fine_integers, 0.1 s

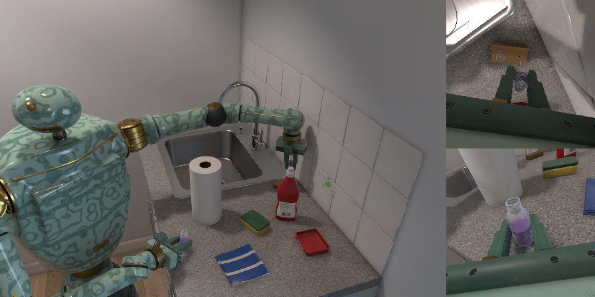R 350 188 31, -2 97 -25, 100 2 0, 30. L 456 694 114, 5 4 -100, 97 24 6, 21. Base. Camera 993 -401 909, -54 67 -51, 78 63 0
35038,18820,3109,-13781,-14093,-10674,2960,45580,69446,11353,19251,24561,945,2063,0,0,0

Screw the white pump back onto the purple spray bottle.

35039,18823,3069,-13783,-14101,-10676,0,45574,69381,11312,19249,24569,946,50,1,-1,1
